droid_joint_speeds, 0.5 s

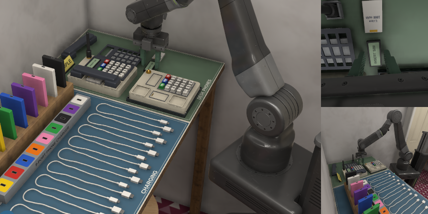R joints -5 40 85 0 55 71, 570 -25 20, 0 -1 -100, -91 -41 0, 38. Torso joints 373. Base. Camera -466 1027 1013, 53 -57 -63, -71 -70 3

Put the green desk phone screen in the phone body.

[0.00, 0.01, 0.00, 0.00, -0.01, 0.00, 0.78, 0.000, 0.000, 0.000, 0.000]
